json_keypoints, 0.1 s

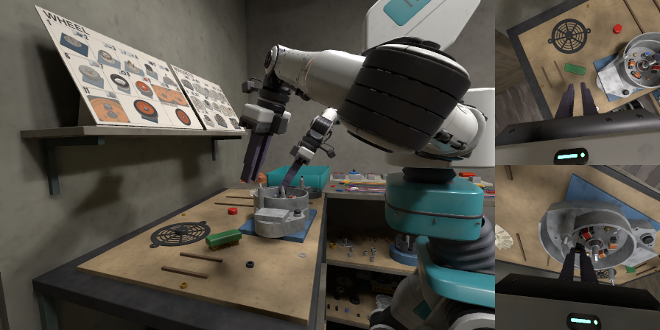R 464 16 969, 50 19 -85, -37 93 0, 13. L 428 320 1063, 37 -5 -93, -14 -99 0, 17. Base. Camera 154 806 1153, 50 -86 -11, -87 -50 -3
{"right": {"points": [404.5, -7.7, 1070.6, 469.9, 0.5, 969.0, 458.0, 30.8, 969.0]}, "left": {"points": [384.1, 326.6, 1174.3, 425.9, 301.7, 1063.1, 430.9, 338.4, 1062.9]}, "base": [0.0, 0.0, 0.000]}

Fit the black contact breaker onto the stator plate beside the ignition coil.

{"right": {"points": [404.2, -8.1, 1064.1, 467.4, 5.8, 962.5, 459.9, 24.8, 962.5]}}
